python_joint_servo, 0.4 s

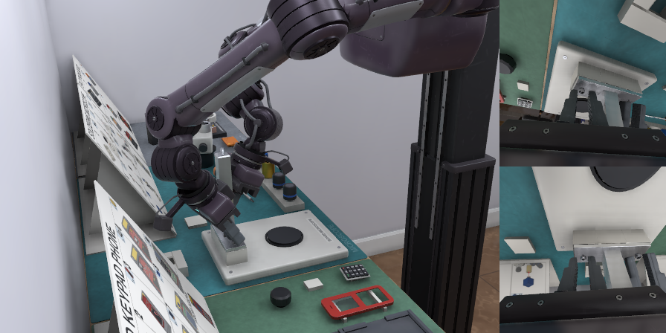R joints 48 21 -81 98 -60 -66 135, 452 8 74, 50 4 -87, -9 100 0, 16. L joints 87 10 -129 63 -63 42 -20, 449 93 73, -48 -14 -87, 28 -96 0, 16. Torso joints 821. Base. Camera 686 957 595, -28 -88 -39, -95 32 -4
right.servo_j([0.834, 0.375, -1.421, 1.718, -1.040, -1.144, 2.361])
right.gripper.move(0.016)
left.servo_j([1.510, 0.181, -2.244, 1.098, -1.097, 0.735, -0.354])
left.gripper.move(0.016)
torso.move(0.821)
base.move(0.000, 0.000, 0.000)

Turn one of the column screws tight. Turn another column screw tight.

right.servo_j([0.982, 0.498, -1.599, 1.798, -0.794, -0.893, 2.005])
left.servo_j([1.446, 0.386, -2.060, 1.234, -1.057, 0.582, -0.069])
